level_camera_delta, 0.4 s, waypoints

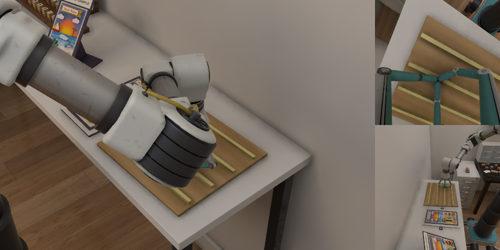R 8 921 906, 1 100 0, -65 1 76, 5, tips 0 -8 167, 8 4 167, -9 4 168. Base. Camera 925, 0 65 76, 100 0 0

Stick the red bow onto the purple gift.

R370486597500500500498t500500500i498500499m502500499 B500500500
